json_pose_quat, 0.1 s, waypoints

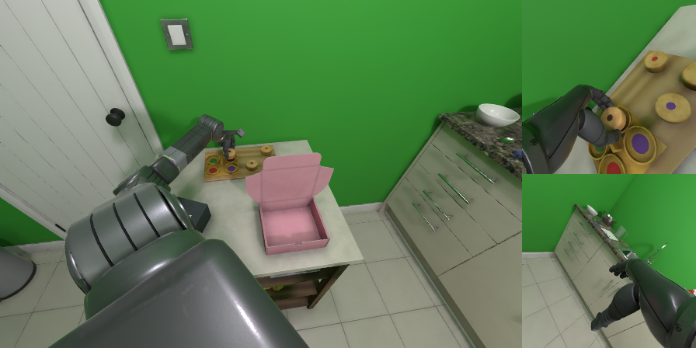R 390 -328 202, 34 0 -94, 94 0 34, 96, tips 15 -12 123, 21 106 124, 4 106 125, -13 107 122, -28 104 102. L 392 686 58, 0 0 -100, -77 -64 0, 43, tips 15 -16 124, 23 -74 126, 7 -74 125, -10 -41 61, -22 -40 56. Base. Head 49 46. Camera 42 63 652, 45 52 -72, 76 -65 0
{"right": {"position": [0.390, -0.328, 0.202], "rotation": [0.123, 0.695, 0.697, 0.122], "gripper": 0.096, "thumb": [0.015, -0.012, 0.123], "index": [0.021, 0.106, 0.124], "middle": [0.004, 0.106, 0.125], "ring": [-0.013, 0.107, 0.122], "little": [-0.028, 0.104, 0.102]}, "left": {"position": [0.392, 0.686, 0.058], "rotation": [0.002, 0.905, -0.425, -0.001], "gripper": 0.043, "thumb": [0.015, -0.016, 0.124], "index": [0.023, -0.074, 0.126], "middle": [0.007, -0.074, 0.125], "ring": [-0.010, -0.041, 0.061], "little": [-0.022, -0.040, 0.056]}, "base": [0.000, 0.000, 0.000], "head": [0.862, 0.808]}

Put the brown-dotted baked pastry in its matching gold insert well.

{"right": {"position": [0.390, -0.328, 0.203], "rotation": [0.121, 0.692, 0.701, 0.122]}, "left": {"position": [0.395, 0.687, 0.049], "rotation": [0.002, 0.904, -0.427, 0.000], "gripper": 0.029, "thumb": [0.016, -0.020, 0.124], "index": [0.023, -0.072, 0.125], "middle": [0.007, -0.072, 0.125], "ring": [-0.010, -0.040, 0.062], "little": [-0.022, -0.040, 0.055]}, "head": [0.855, 0.809]}
